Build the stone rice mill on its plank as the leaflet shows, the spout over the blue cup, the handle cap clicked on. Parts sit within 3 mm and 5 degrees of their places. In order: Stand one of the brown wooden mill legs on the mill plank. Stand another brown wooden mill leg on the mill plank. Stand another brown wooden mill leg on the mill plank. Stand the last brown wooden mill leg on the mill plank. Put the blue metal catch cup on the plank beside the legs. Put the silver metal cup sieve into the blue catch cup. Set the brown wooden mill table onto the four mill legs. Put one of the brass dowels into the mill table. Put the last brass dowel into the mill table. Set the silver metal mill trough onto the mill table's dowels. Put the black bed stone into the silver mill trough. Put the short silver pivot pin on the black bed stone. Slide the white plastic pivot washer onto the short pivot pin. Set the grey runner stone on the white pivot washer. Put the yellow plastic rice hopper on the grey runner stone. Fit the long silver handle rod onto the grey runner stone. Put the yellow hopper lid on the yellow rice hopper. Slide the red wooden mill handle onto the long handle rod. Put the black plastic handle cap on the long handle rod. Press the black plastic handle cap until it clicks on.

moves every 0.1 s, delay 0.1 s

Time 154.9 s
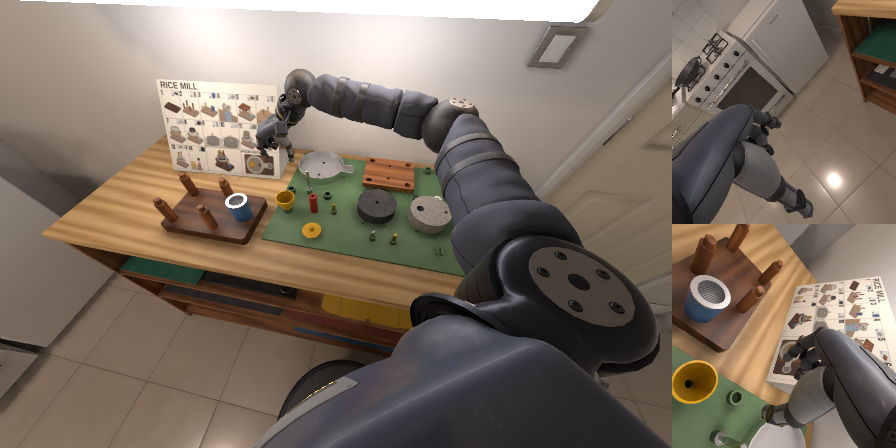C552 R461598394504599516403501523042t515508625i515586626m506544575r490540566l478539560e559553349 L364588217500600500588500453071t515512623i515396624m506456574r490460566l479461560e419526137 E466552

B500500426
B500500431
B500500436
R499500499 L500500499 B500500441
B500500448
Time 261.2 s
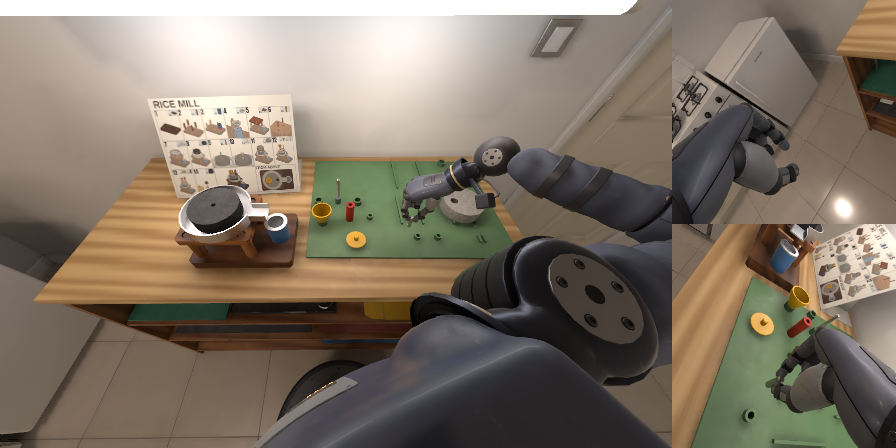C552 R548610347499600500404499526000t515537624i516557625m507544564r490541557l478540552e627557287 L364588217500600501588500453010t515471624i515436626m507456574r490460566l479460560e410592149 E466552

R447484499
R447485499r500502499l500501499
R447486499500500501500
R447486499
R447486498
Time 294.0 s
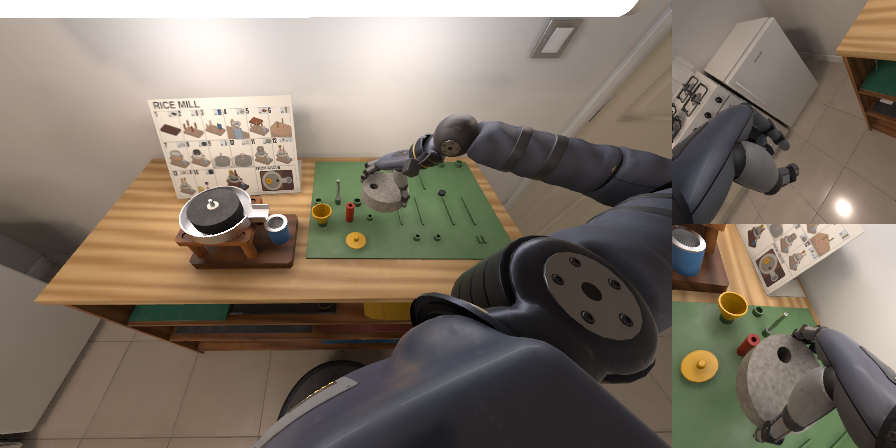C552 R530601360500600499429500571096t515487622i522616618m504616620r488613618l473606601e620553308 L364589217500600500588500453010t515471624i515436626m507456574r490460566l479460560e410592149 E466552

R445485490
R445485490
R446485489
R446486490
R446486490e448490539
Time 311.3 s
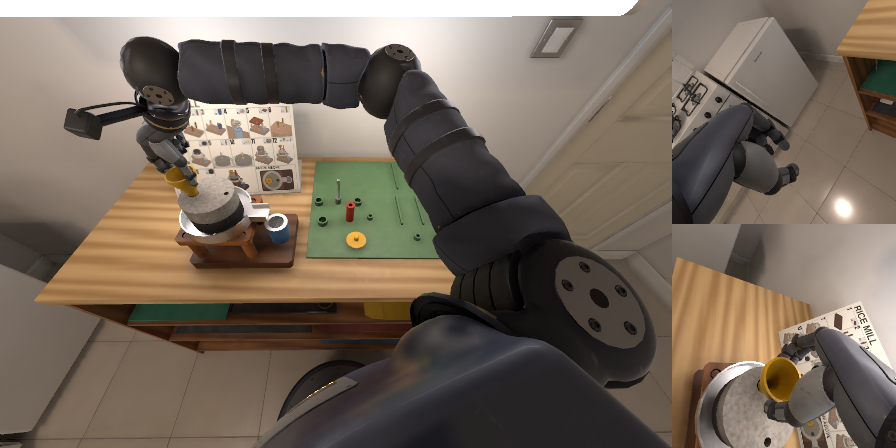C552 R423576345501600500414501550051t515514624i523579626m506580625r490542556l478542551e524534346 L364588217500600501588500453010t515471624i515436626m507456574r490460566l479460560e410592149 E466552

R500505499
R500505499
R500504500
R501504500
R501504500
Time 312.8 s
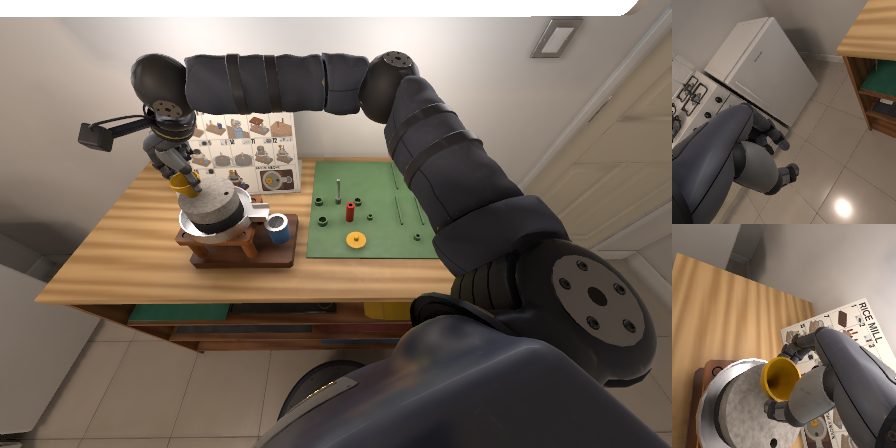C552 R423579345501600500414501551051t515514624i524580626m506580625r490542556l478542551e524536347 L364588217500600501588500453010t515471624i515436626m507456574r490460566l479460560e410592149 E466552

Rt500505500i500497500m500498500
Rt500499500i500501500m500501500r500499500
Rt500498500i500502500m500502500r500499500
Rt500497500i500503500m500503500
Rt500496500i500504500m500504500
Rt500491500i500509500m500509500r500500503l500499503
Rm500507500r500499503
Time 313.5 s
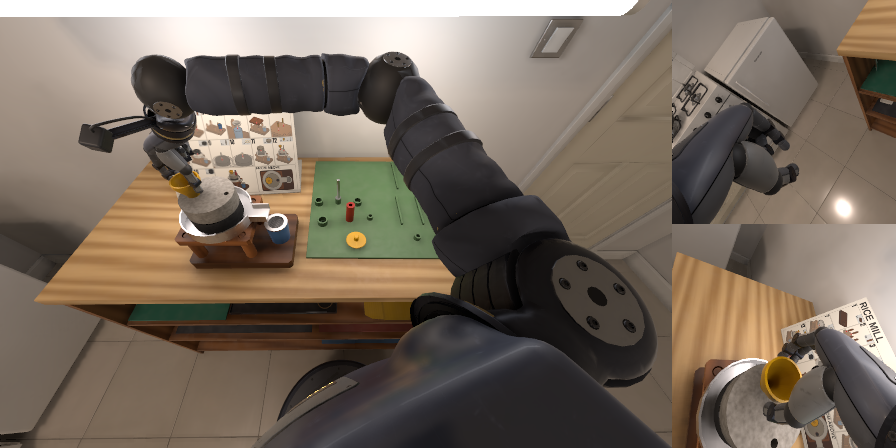C552 R423579345501600500414501551060t515510625i524584626m506584625r490542556l478542551e524536346 L364588217500600501588500453010t515471624i515436626m507456574r490460566l479460560e410592149 E466552

Rt500495500r500499507l501498506
hold
Rl500500503
R500494500r500500502l500500502
R500487500r500500502
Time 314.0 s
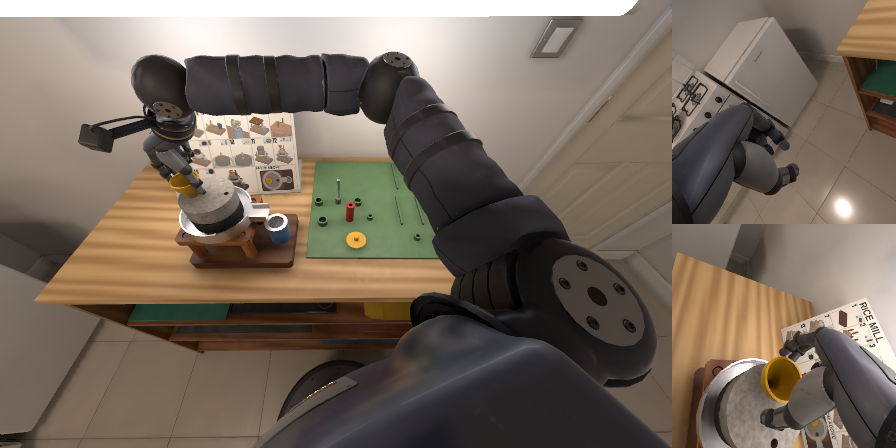C552 R423579345501600500414501551072t515503625i524590626m506590625r490540564l478540558e524535346 L364588217500600501588500453010t515471624i515436626m507456574r490460566l479460560e410592149 E466552

R500484499r500500502e499488497
R501486499l501500501
R501491500
hold
hold
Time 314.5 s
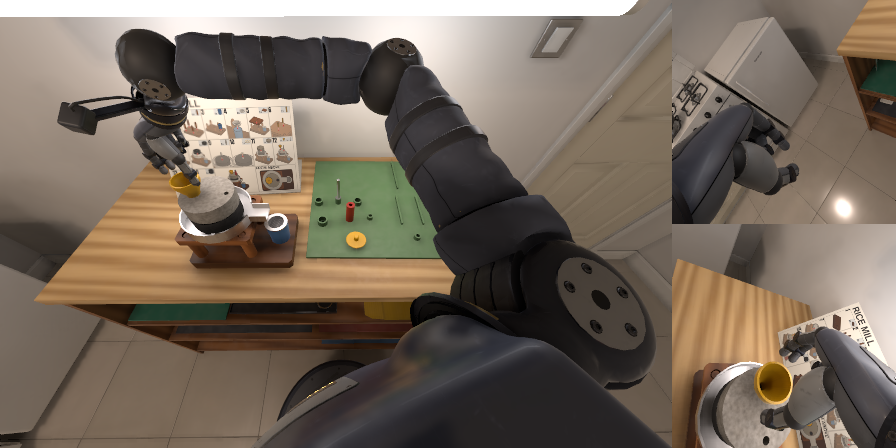C552 R423573345501600500414501551072t515503625i524590626m506590625r490540566l479539559e524532346 L364588217500600501588500453010t515471624i515436626m507456574r490460566l479460560e410592149 E466552

hold
hold
Rt500499500i499502500m500497499
R500500500t500495500i497506500m499479493
Rt500490500i494511500m499463477
Rt500487499i493511499m500461462
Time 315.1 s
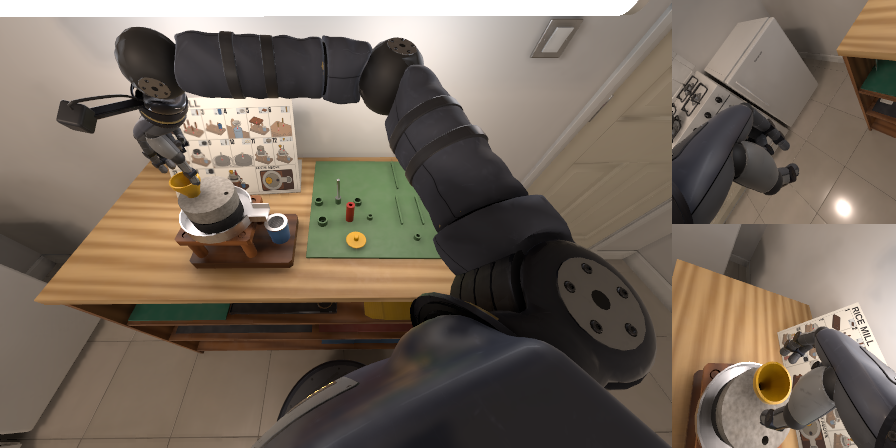C552 R423573345501600500414501551071t515500625i522595626m505576621r490540566l479539559e524532346 L364588217500600501588500453010t515471624i515436626m507456574r490460566l479460560e410592149 E466552

Rt500490498i494508498m501476462
hold
Ri499502499
Rm500499494
Rm500500496
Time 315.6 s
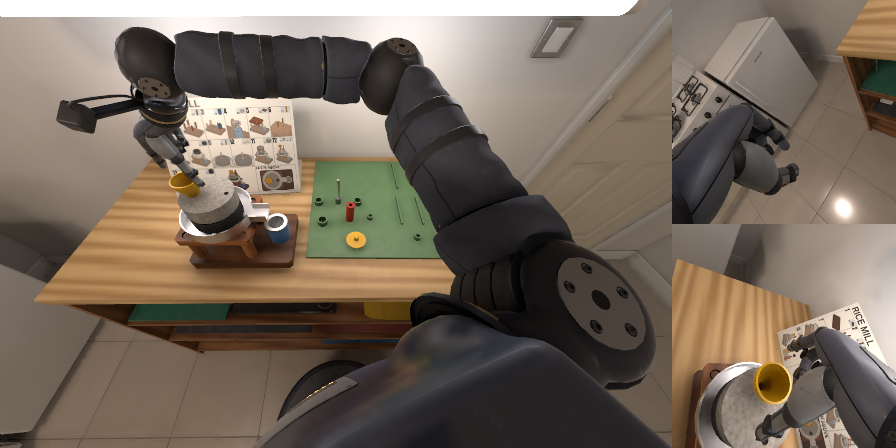C552 R423573345501600500414501551071t515488623i515604624m506544578r490540566l479539559e524532346 L364588217500600501588500453010t515471624i515436626m507456574r490460566l479460560e410592149 E466552

Rm500500497
R502496501t500512502i500494501
R508486504t500517502i500488501
R519482509t500515501i500490500
R534491516t500510500i500494499
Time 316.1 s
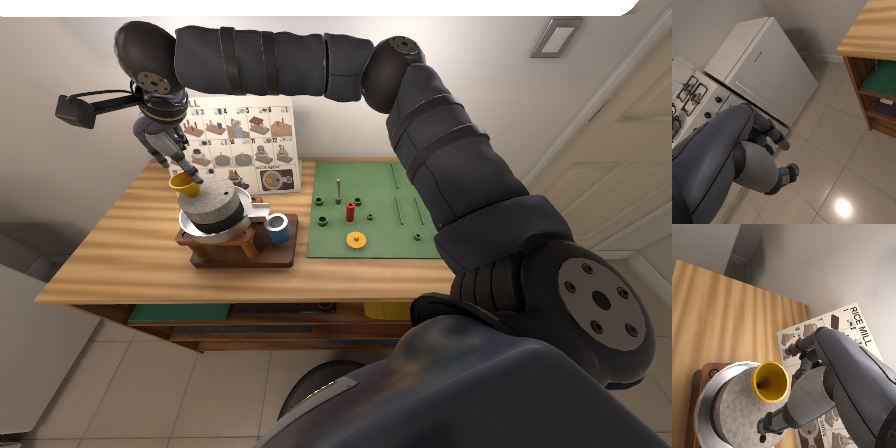C552 R425569346501600500414501550052t515501625i515593627m506543574r490540566l479539559e527530346 L364588217501600501588500453010t515471624i515436626m507456574r490460566l479460560e410592149 E466552

R545503521t500510500i500493499
R548512523t500513500i500489500e550511509
R547516523t500511500i500489500e549510505
R546519522t500509500i500489500
R546519521500500500500t500508500i500488500
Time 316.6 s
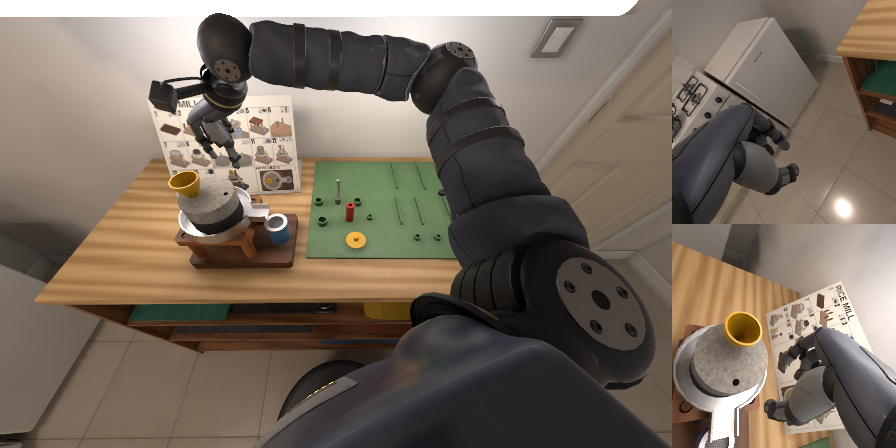C552 R449573357501600500414501551029t515517625i515579626m506543574r490540566l479539559e552535350 L364588217500600501588500453010t515471624i515436626m507456574r490460566l479460560e410592149 E466552

R546518522t500509500i500489500
R547518522t500503500i500494500
R546519522t501501500e545511490
R546519522t500505499i500493499m500500499
R546518522t500503500i500499500m500501500
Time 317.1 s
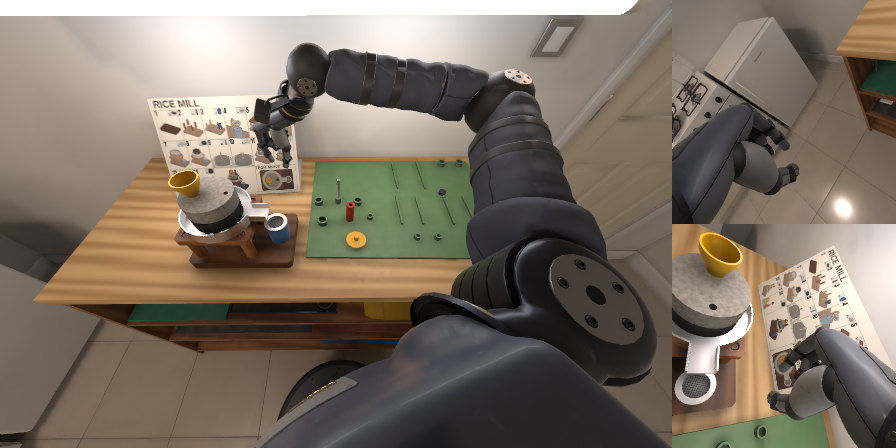C552 R473583368500600500414500551016t515525625i515568626m506543574r490540566l479539559e576543345 L364588217500600501588500453010t515471624i515436626m507456574r490460566l479460560e409592149 E466552

R546519521m500500501
R546519522499501500500m500500501
R544521522
R541525520500500500500
R533527515
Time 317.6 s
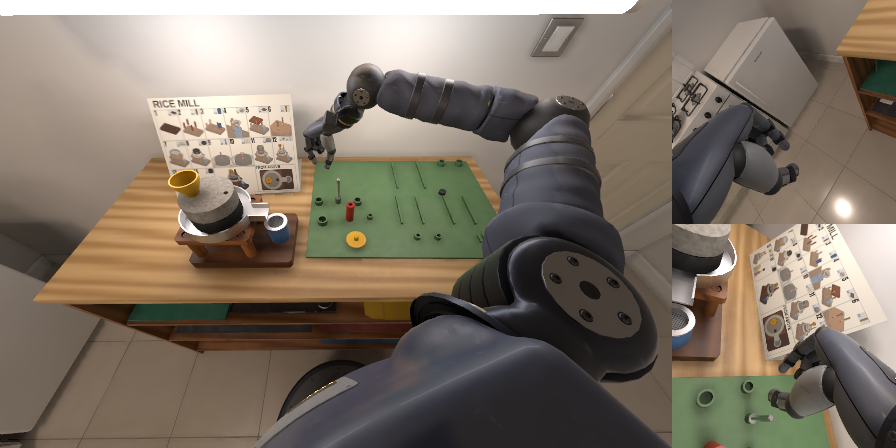C552 R500595381500600500414500551013t515527625i516566626m506543575r490540566l479539559e594549337 L364588217500600501588500453010t515471624i515436626m507456574r490460566l479460560e409592149 E466552

R520525509e512504491
R509519504e505501496
R502510501
hold
R500500500
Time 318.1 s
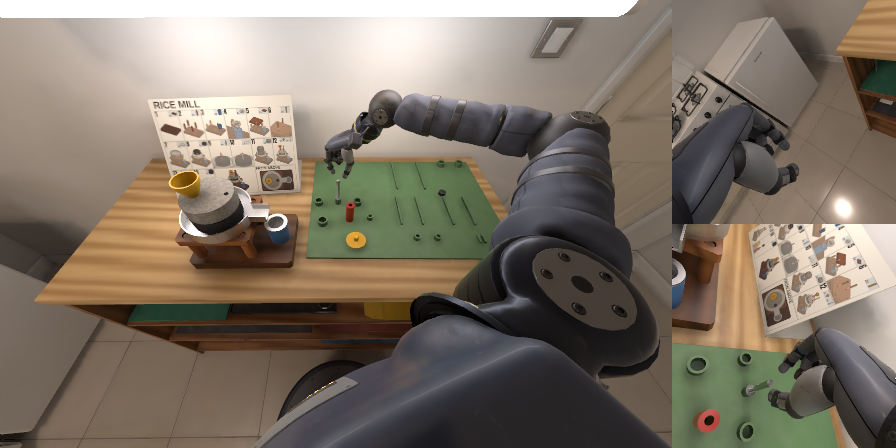C552 R506604383500600500414500551013t515527625i516566626m506543575r490540566l479539559e597551334 L364589217500600501588500453010t515471624i515436626m507456574r490460566l479460560e410592149 E466552

hold
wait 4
R499499500
hold
hold
hold
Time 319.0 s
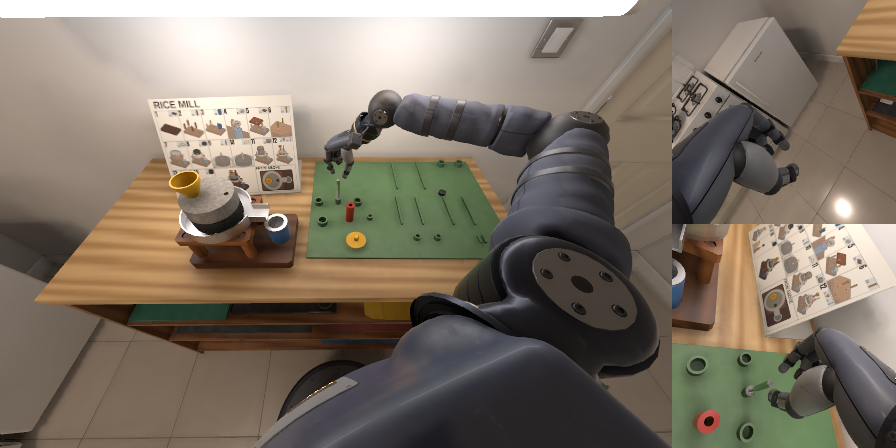C552 R505604383500600500414500551013t515527625i516566626m506543575r490540566l479539559e597551335 L364588217500600501588500453010t515471624i515436626m507456574r490460566l479460560e410592149 E466552

R500510500
R500520500500500501500
R500524500
R500523500
R500518500
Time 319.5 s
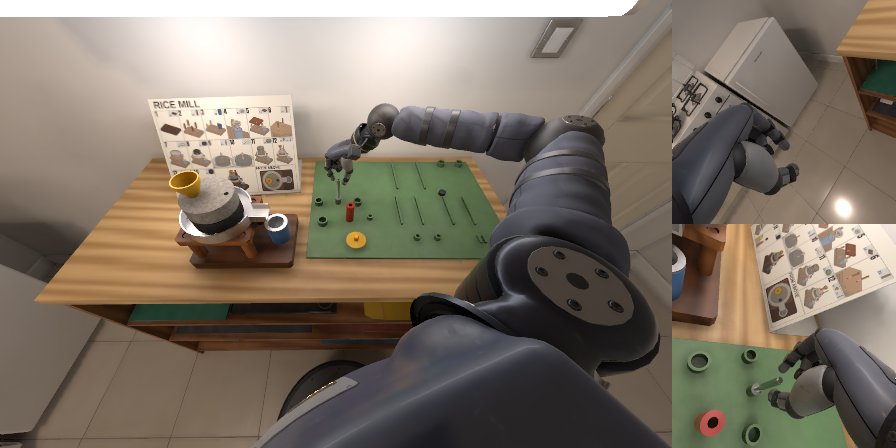C552 R505613383500600500414500551013t515527625i516566626m506543575r490540566l479539559e596553335 L364588217500600501588500453010t515471624i515436626m507456574r490460566l479460560e410592149 E466552

R500513500
R500506500
hold
R500500500
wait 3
Rt500507500i500494500
hold
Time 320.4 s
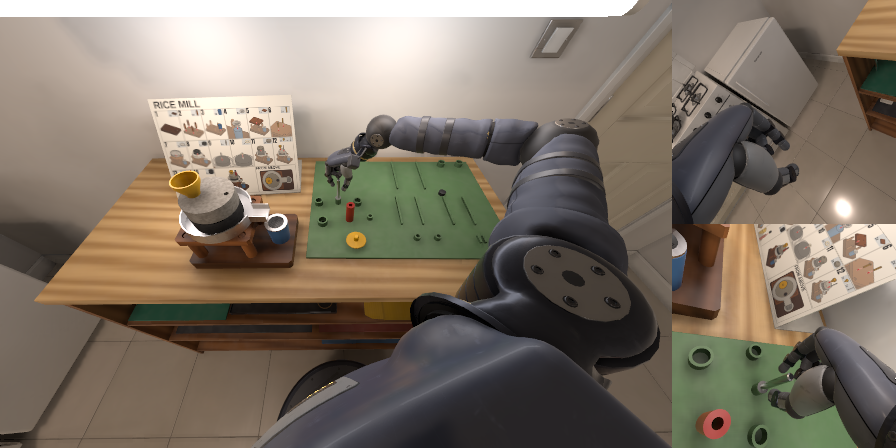C552 R505616383500600500414500551012t515528625i516566626m506543575r490540566l479539559e596554335 L364588217500600501588500453010t515471624i515436626m507456574r490460566l479460560e410592149 E466552

Rt500507500i500493500
Rt500506500i501493500
Rt500506500i501494500
Rt500502499i501494499
Rt501506498i501494498m500500499
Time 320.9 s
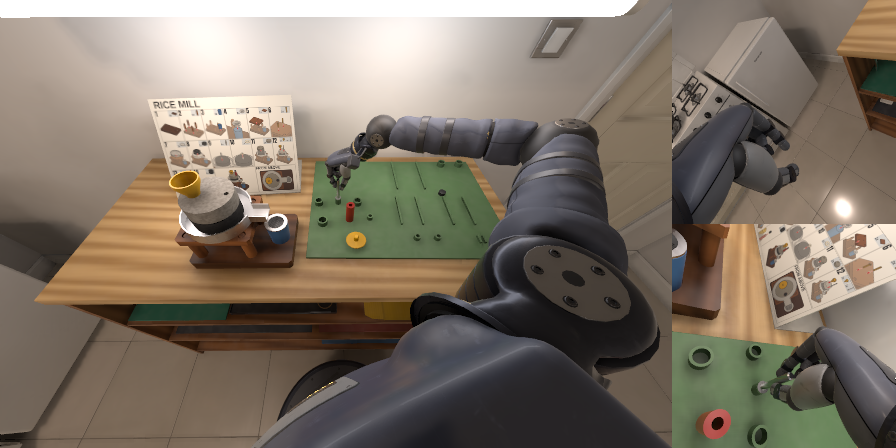C552 R505616383500600500414500551000t515536625i516558626m506543575r490540566l479539559e596554335 L364588217500600501588500453010t515471624i515436626m507456574r490460566l479460560e410592149 E466552

Rt501511496i501489496m500500497r500500497l500500498
Rt502516495i502487495
Rt501515495m500500497r500500497l500500497
Rt501515495i502486495m500500497r500500497
Rm500500497l501501498
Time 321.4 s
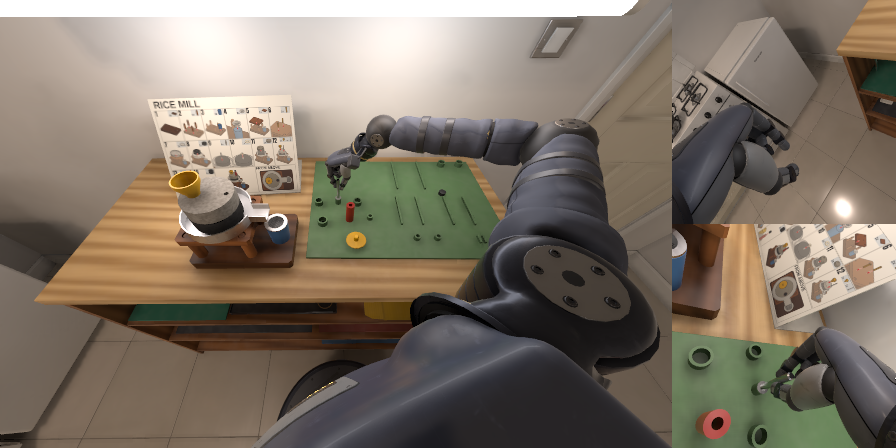C552 R505616383500600500414500551000t515537625i516556626m506544571r490540562l479540556e596554335 L364588217500600501588500453010t515471624i515436626m507456574r490460566l479460560e410592149 E466552

Rm500500497r500500497l501501498
hold
Rm500500497r500501497l500500498
R500495500
R500486500m500500497r500501497l500500498
R498476499
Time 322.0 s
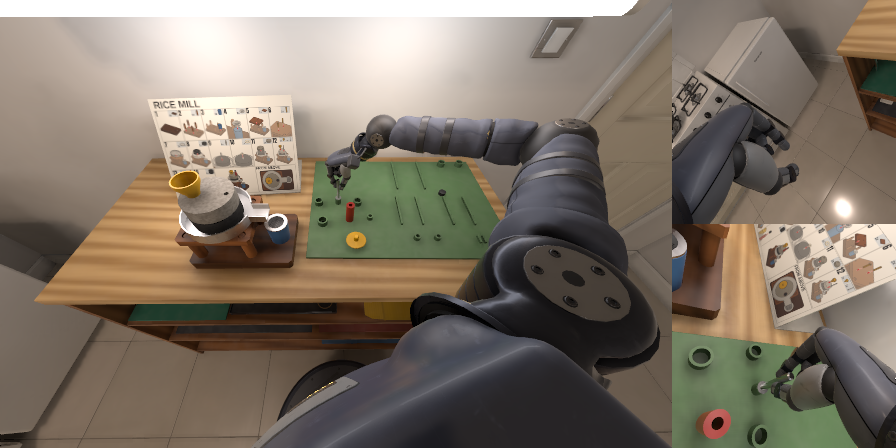C552 R505615383500600500414500551000t515537625i516556626m506544566r490541558l479540553e596554335 L364588217500600501588500453010t515471624i515436626m507456574r490460566l479460560e410592149 E466552

R495468496500499500500m500500497r500501498l500501498
R487463492501498500500
R477462485500497500500e489488508 Le500500499
R467463480500496500500
R462466477500495500500
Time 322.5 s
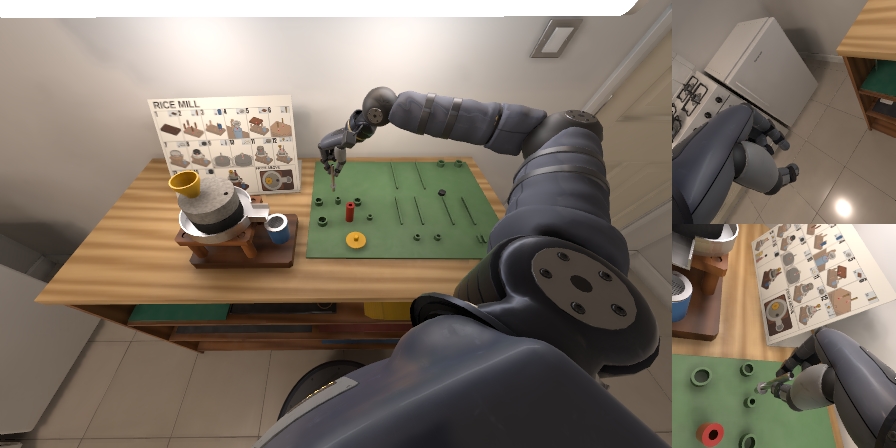C552 R498597379499600500412499548000t515537625i516556626m506544563r490542556l478541551e592549338 L364588217500600501588500453010t515471624i515436626m507456574r490460566l479460560e410592149 E466552

R460471476500495500500
R459472476500496500500
R459473475500496500500e469486514
R459473475501495501500e468484512
R459474475501495501500e465485511
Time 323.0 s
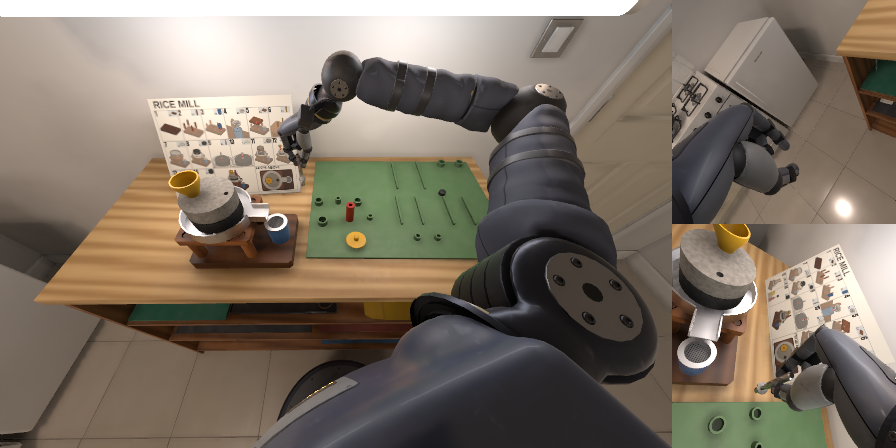C552 R476581366499600501409499540000t515537625i516556626m506544563r490542556l478541551e576542345 L364588217500600500588500453010t515471624i515436626m507456574r490460566l479460560e410592149 E466552

R459473475500495501500e464483509
R459473475500495501500e461483507
R459473475500495501500
R459476475500496501500
R459480475500496500500
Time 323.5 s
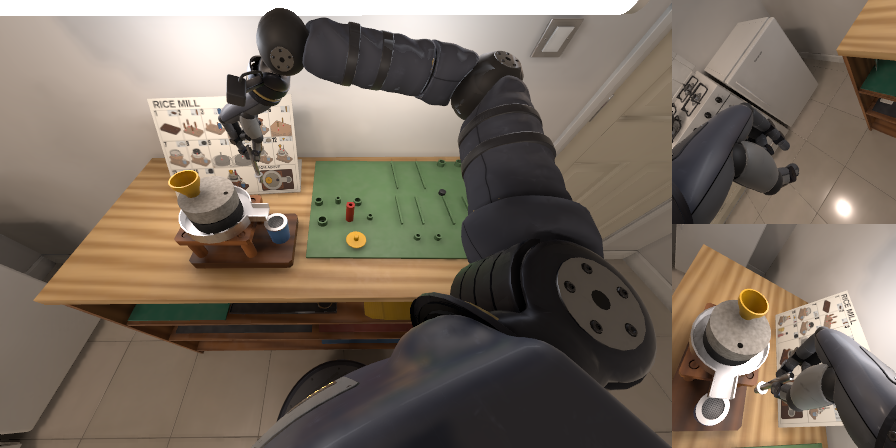C552 R452566351497600501405497531000t515537625i516556626m506544563r490542556l478541551e555534349 L364588217500600500588500453010t515471624i515436626m507456574r490460566l479460560e410592149 E466552

R466491478501496500500
R478504486501497501500
R490510493
R498506498
hold
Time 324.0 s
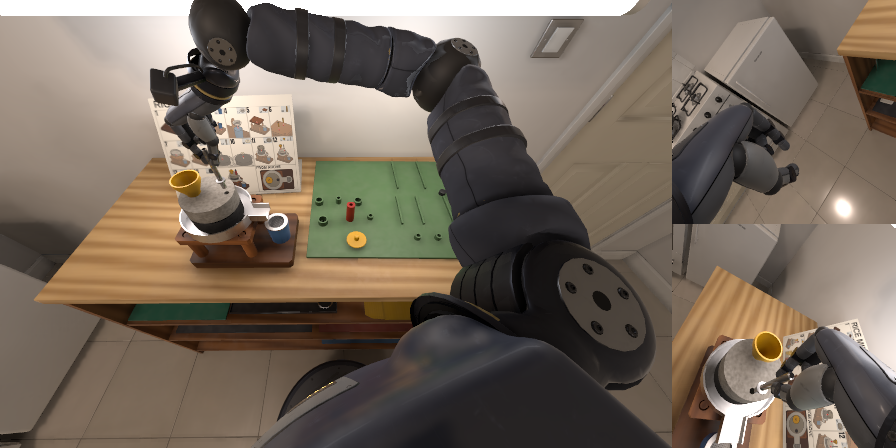C552 R441566345497600502404497527000t515537625i516556626m506544563r490542556l478541551e544533349 L364588217500600501588500453010t515471624i515436626m507456574r490460566l479460560e410592149 E466552

R500500500
hold
hold
hold
hold
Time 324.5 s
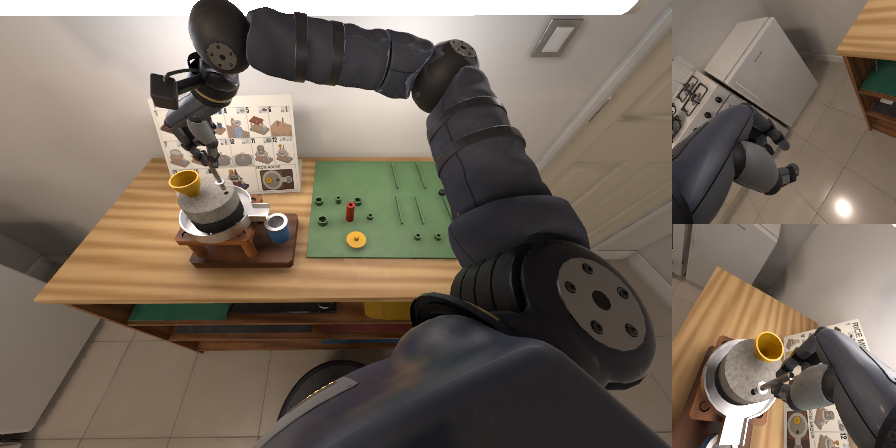C552 R441566345497600502404497527000t515537625i516556626m506544563r490542556l478541551e544533349 L364588217500600501588500453010t515471624i515436626m507456574r490460566l479460560e410592149 E466552

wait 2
R501501499
R502503499e503499500
R502504499499500501500e504499500
R502503500
R501504501
